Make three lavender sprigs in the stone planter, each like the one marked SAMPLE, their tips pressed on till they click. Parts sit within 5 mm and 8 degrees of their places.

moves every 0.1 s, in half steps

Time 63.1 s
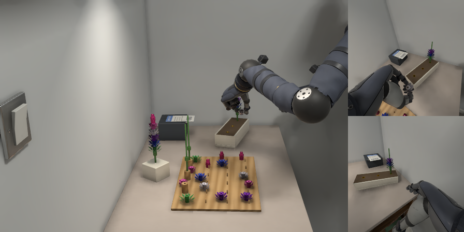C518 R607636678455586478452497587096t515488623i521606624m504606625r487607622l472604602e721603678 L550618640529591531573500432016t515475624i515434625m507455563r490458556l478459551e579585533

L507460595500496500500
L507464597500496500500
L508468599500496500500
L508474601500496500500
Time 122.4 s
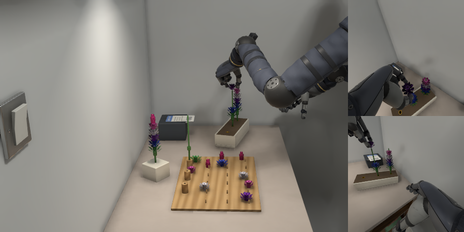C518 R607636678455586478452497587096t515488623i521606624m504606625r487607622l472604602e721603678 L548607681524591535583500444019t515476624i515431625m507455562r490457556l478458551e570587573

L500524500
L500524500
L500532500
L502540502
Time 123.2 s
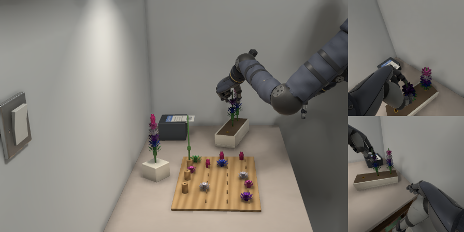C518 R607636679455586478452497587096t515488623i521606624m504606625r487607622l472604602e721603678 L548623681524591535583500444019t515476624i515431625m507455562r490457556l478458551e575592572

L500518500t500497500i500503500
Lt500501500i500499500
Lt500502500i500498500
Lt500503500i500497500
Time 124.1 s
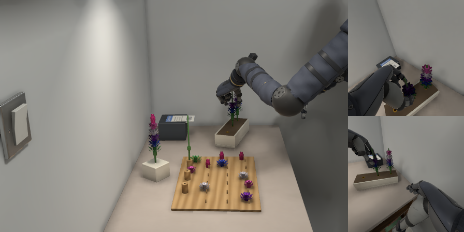C518 R607636678455586478452497587096t515488623i521606624m504606625r487607622l472604602e721603678 L548625681524591535583500444024t514480624i515426625m507456567r490459559l478460552e576593572

Lm500500505
Lr500500504l500500502
Lr500500502
L500496500m499500501r500500502l500500502
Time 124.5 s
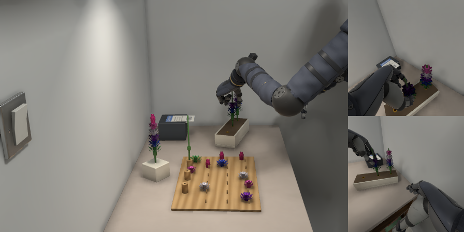C518 R607636678455586478452497587096t515488623i521606624m504606625r487607622l472604602e721603678 L548625681524591535583500444025t515481624i515426625m507457573r490460565l478461557e576593572

L500476500e489488498
L499452496m500500501l500500502
L497428484
L495420468500502500500l501500501
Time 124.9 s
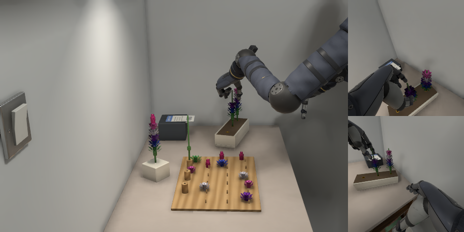C518 R607636679455586478452497587096t515488623i521606624m504606625r487607622l472604602e721603678 L548615680524591535583500444025t515481624i515426625m506457574r490459566l478461559e573590571

L497456439500504500500
L497500413500506500500
L496524398500508500500
L497530396500508500500e516490396
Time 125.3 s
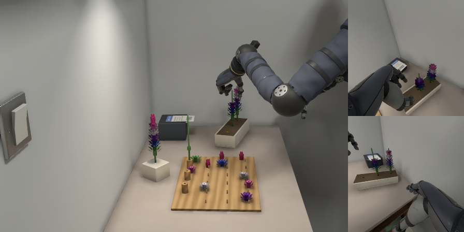C518 R607636678455586478452497587096t515488623i521606624m504606625r487607622l472604602e721603679 L547612663524591534581501441025t515481624i515426625m506457574r490459566l479461559e573589555

L498532398500506498500
L496532400500506498500
L497534402500508500500
L497534402500508500500
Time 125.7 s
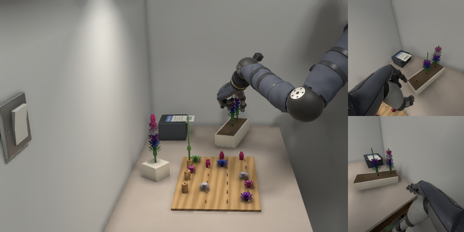C518 R607636679455586478452497587096t515488623i521606624m504606625r487607622l472604602e721603679 L546619640526591533578501437025t515481624i515426625m506457574r490459566l479461559e578585533

L497536402500506498500
L497538402500506500500
L497540402500506500500
L495540403500506500500
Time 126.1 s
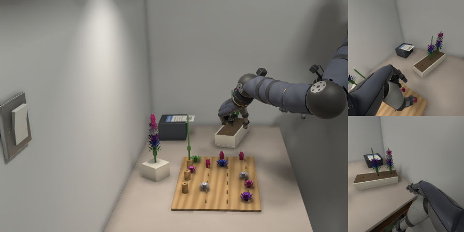C518 R607636678455586478452497587096t515488623i521606624m504606625r487607622l472604602e721603679 L545627619528591532575501433025t515481624i515426625m506457574r490459566l479461559e585576515

L495542405500506500500
L497544404500506498500
L497544404500506498500
L496544409500506500500
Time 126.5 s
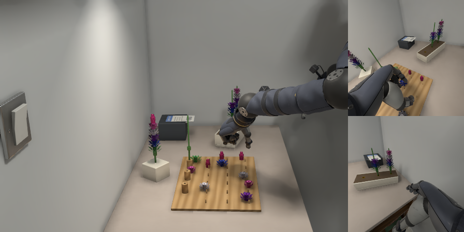C518 R607636678455586478452497587096t515488623i521606624m504606625r487607622l472604602e721603679 L545636600529591531572500430025t515481624i515426625m506457574r490459566l479461559e591567505

L497548421498506500500
L499550439
L498542466500502500500
L500532490
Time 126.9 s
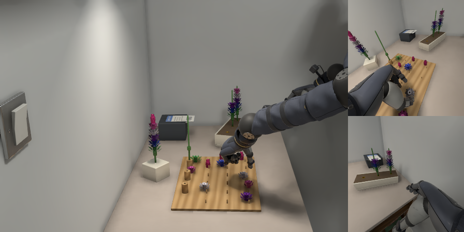C518 R607636678455586478452497587096t515488623i521606624m504606625r487607622l472604602e721603678 L544647584530591529570500428025t515481624i515426625m506457574r490459566l479461559e595567502

L502518500
hold
hold
hold
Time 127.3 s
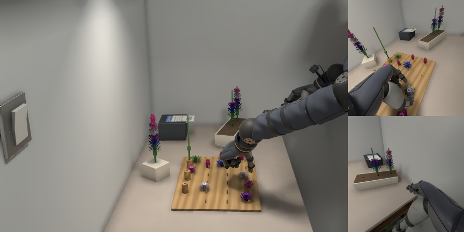C518 R607636678455586478452497587096t515488623i521606624m504606625r487607622l472604602e721603678 L544649584530591529570500428025t515481624i515426625m506457574r490459566l479461559e595569503

L498514500
L498530502
L500530502
L500522500
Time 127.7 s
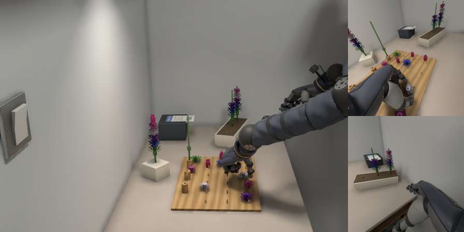C518 R607636678455586478452497587096t515488623i521606624m504606625r487607622l472604602e721603678 L544654584530591529569500428025t515481624i515426625m506457574r490459566l479461559e596573505

L500512500
hold
hold
Lt500496500i500505500
Lt500490500
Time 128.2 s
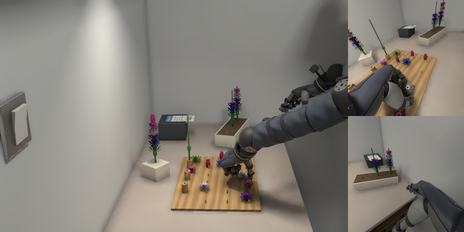C518 R607636678455586478452497587096t515488623i521606624m504606625r487607622l472604602e721603678 L544656584530591529569500428023t515480624i515427625m506457574r490459566l479461559e596574505

Li500506500
Lt500497500i500506500
Li501505499
Lt500495499i501509498m500500498r500500498l500500498
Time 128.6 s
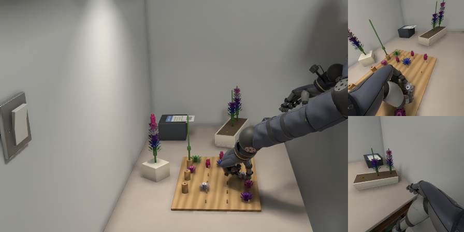C518 R607636678455586478452497587096t515488623i521606624m504606625r487607622l472604602e721603678 L544656584530591529570500428017t515476625i515431626m506457574r490459566l479461559e596574505

Lt501489497i502511497m500500497r500500497
Lm500500497r500500497l500500497
Lt501487497i502511497m500500497r500500497
Li501511497m500500497r500500497l501499498
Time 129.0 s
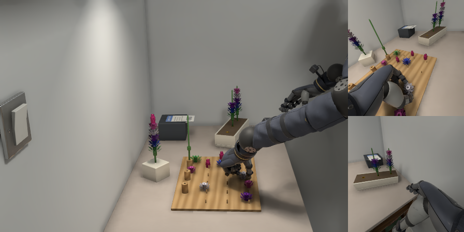C518 R607636678455586478452497587096t515488623i521606624m504606625r487607622l472604602e721603678 L544656584530591529569500428015t515475624i516432625m507457571r490459562l479460556e596574505

Lm500500497r500500497l501499498
Lm500500497r500500497l500499498
hold
L500496500m500500497r500499497l500500498
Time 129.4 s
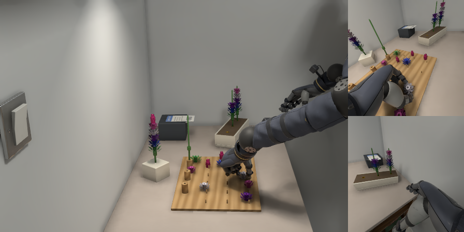C518 R607636678455586478452497587096t515488623i521606624m504606625r487607622l472604602e721603678 L544656584530591529569500428015t515475624i515432625m507457567r490459559l479459554e596574505

L500474502
L500450510m500500497l500499498e488462484
L502434536500498500500e480464492
L504430565500496500500m500499499r499499499l500499499
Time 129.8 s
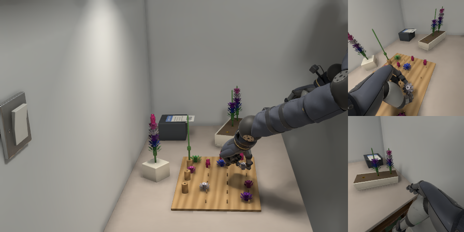C518 R607636678455586478452497587096t515488623i521606624m504606625r487607622l472604602e721603678 L544646587530591529570500429015t515475624i515432625m507457563r490459557l478458552e594568503

L504430583500496500500
L503432587500496500500
L503432587500494500500
L503434587502494500500
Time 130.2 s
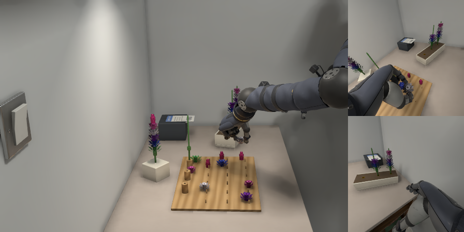C518 R607636678455586478452497587096t515488623i521606624m504606625r487607622l472604602e721603678 L545631606529591530572500431016t515475624i515432625m507456563r490458556l478458551e588569508

L503436589502494500500
L504440591500494500500
L504444593500494500500
L505448597500494500500
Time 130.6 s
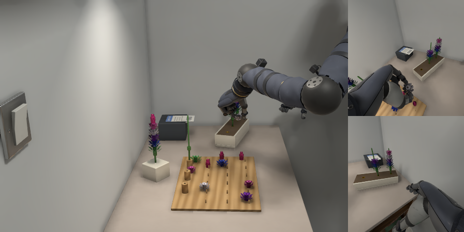C518 R607636678455586478452497587096t515488623i521606624m504606625r487607622l472604602e721603678 L546618626527591532575500434016t515475624i515432625m507456563r490458556l478458551e581576520

L504456600500494500500
L504462602500494500500
L505468603500494500500
L505472605500494500500
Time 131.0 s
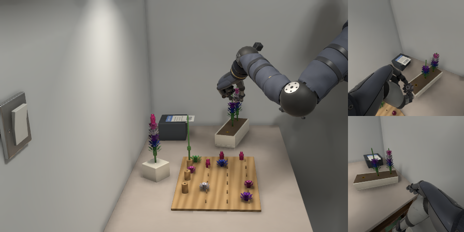C518 R607636678455586478452497587096t515488623i521606624m504606625r487607622l472604602e721603678 L547609649526591533578500438016t515475624i515432625m507456563r490458556l478458551e573583540

L505478605500492500500e472510607
L505482605500492500500e478504605
L506484599500494502500e485500600
L505488589500494502500
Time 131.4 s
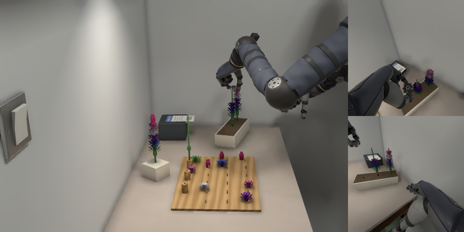C518 R607636679455586478452497587096t515488623i521606624m504606625r487607622l472604602e721603678 L548605672525591534581500442016t515475624i515432625m507456563r490458556l478458551e568584564

L503496561
L502504534
L501504514
L500502502
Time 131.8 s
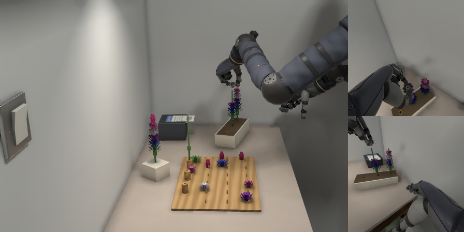C518 R607636679455586478452497587096t515488623i521606624m504606625r487607622l472604602e721603678 L548605681524591534582500443016t515475624i515432625m507456563r490458556l478458551e568584573

hold
L500500500500498500500
L500500500
hold
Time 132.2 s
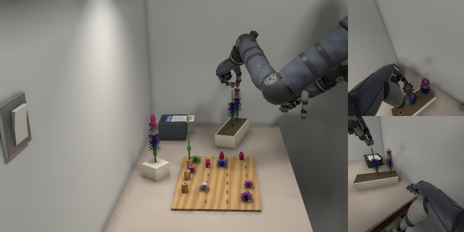C518 R607636678455586478452497587096t515488623i521606624m504606625r487607622l472604602e721603678 L548605681523591535583500444016t515475624i515432625m507456563r490458556l478458551e568584573

hold
L500506498
L500512498
L500518500
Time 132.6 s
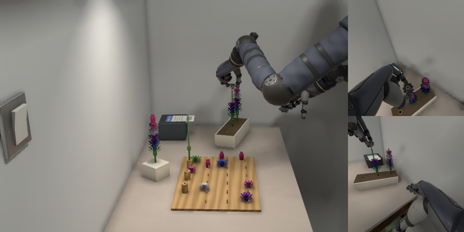C518 R607636678455586478452497587096t515488623i521606624m504606625r487607622l472604602e721603678 L548607681523591535583500444016t515475624i515432625m507456563r490458556l478458551e568585573

L500520500
L500522500
L500526500
L500532500
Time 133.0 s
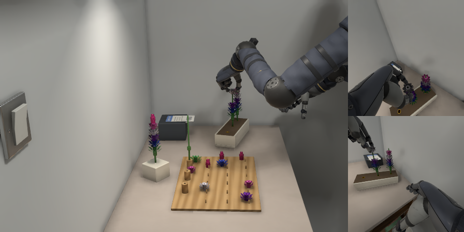C518 R607636678455586478452497587096t515488623i521606624m504606625r487607622l472604602e721603678 L548612681523591535583500444016t515475624i515432625m507456563r490458556l478458551e570587572

L500538500
L500538500
L500532500t500491498i501508498r500499500
L500520500t500497500i500503500
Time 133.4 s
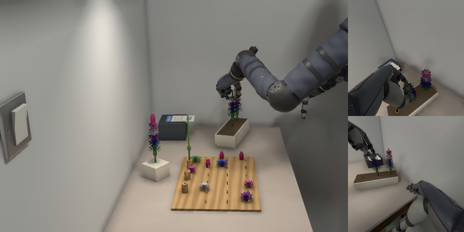C518 R607636678455586478452497587096t515488623i521606624m504606625r487607622l472604602e721603678 L548619681523591535583500444016t515475624i515432625m507456563r490458556l478458551e572589572

Lt500501500i500499500r500501500
Lt500502500i500498500r500501500
Lt500503500i500498500
hold
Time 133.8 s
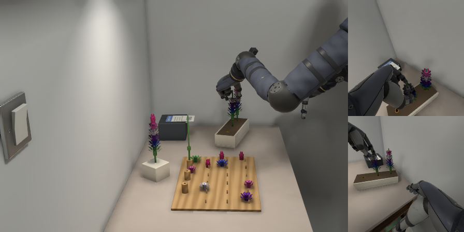C518 R607636678455586478452497587096t515488623i521606624m504606625r487607622l472604602e721603678 L548620681523591535583500444020t515478624i515429625m507456563r490458556l478458551e572590572

Li500499500m500500502r500500501l500501501
Li500499500m500501506r500502503l500500503
Lm500500506r500501506l501502505
Li500499500m500500506l500501503
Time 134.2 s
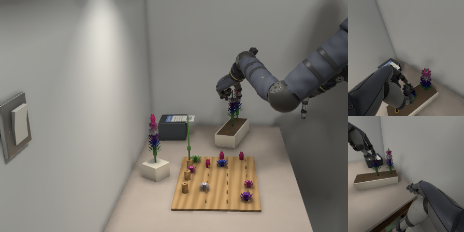C518 R607636678455586478452497587096t515488623i521606624m504606625r487607622l472604602e721603678 L548620681523591535583500444021t515478624i515428625m507456569r490460561l478460555e572590572

Lm500500505r500500503l501502503
Lr500500502l501501503
Lr500500502l501501503
L500496500m499500501r500500502
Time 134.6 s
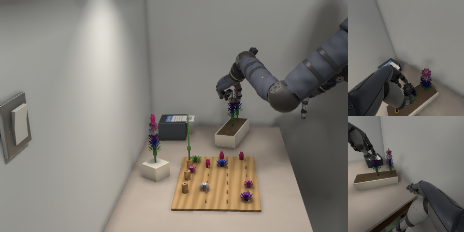C518 R607636678455586478452497587096t515488623i521606624m504606625r487607622l472604602e721603678 L548620681523591535583500444021t515478624i515428625m507456573r490460564l479461558e572590572

L500476500r500500502l500500501
L500452498m500500501l500500501
L490434482500502500500r500500501e474470485
L476428458
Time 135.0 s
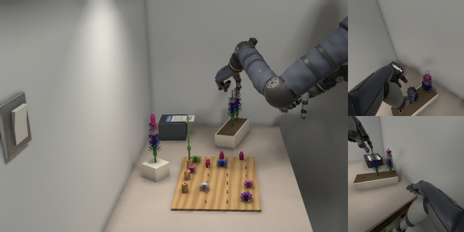C518 R607636679455586478452497587096t515488623i521606624m504606625r487607622l472604602e721603678 L546609678523591535582500443021t515478624i515428625m506457574r490460566l479461560e569586571

L462440433500504500500
L455460418
L451470410500504498500
L451470410500506498500
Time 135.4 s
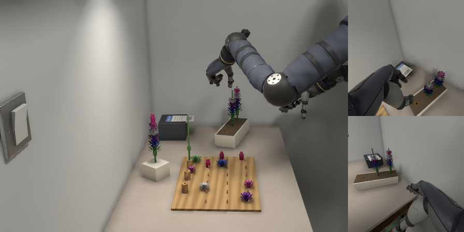C518 R607636678455586478452497587096t515488623i521606624m504606625r487607622l472604602e721603679 L536600660525591534581500441021t515478624i515428625m507457574r490460566l479461560e566580557

L449470411500506500500
L449472411500504500500
L451476410500504500500
L451478410500506500500e507466437
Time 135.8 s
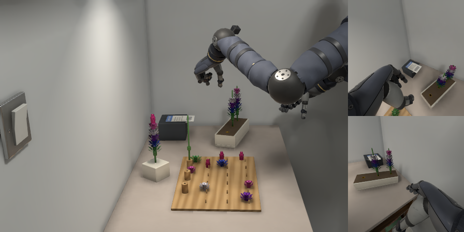C518 R607636678455586478452497587096t515488623i521606624m504606625r487607622l472604602e721603679 L526594640526591533579500438021t515478624i515428625m507457574r490460566l479461560e566574541

L449480409
L449480409500504500500
L451486408500506498500
L449488409500506498500
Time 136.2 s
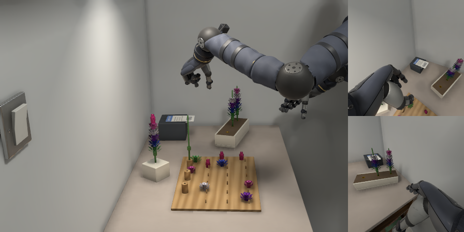C518 R607636678455586478452497587096t515488623i521606624m504606625r487607622l472604602e721603679 L514590620527591532576500435021t515478624i515428625m507457574r490460566l479461560e568568530

L449502409500504500500
L452520414500504500500
L462550429500504500500
L469576445
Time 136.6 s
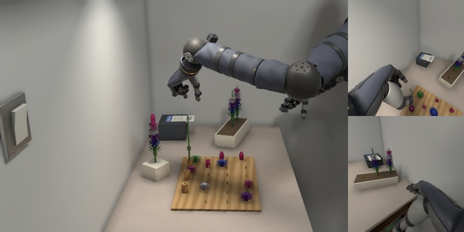C518 R607636678455586478452497587096t515488623i521606624m504606625r487607622l472604602e721603678 L505597603528590532574500433021t515478624i515428625m507457574r490460566l479461560e571567525

L483594469
L493602487
L497606497
L500606500
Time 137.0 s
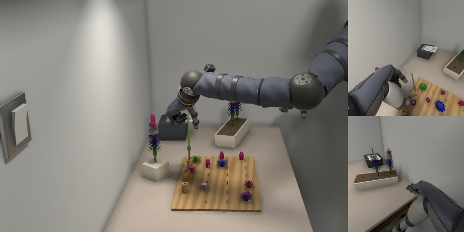C518 R607636678455586478452497587096t515488623i521606624m504606625r487607622l472604602e721603678 L503617600529590532574500433021t515478624i515428625m507457574r490460566l479461560e574574527

L500606500e507534523
L500606500
L500598500
L500586502
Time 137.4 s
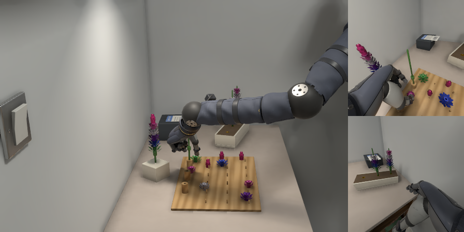C518 R607636678455586478452497587096t515488623i521606624m504606625r487607622l472604602e721603678 L503642600529590532574500433021t515478624i515428625m507457574r490460566l479461560e576582533

L500560500
L502536500
L502516500
hold
